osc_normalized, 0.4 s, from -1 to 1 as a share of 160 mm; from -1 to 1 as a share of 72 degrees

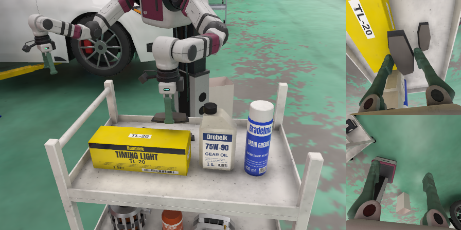R 562 -211 981, 0 0 -100, 0 -100 0, 100. L 391 519 974, 0 -1 -100, -68 -74 1, 49. Camera 839 1186 1404, -50 -73 -47, -81 59 -5

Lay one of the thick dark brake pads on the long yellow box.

[0.000, 0.000, 0.000, 0.000, 0.000, 0.000, -1.00, 0.308, 0.175, 0.024, 0.004, 0.002, -0.036, 0.21]
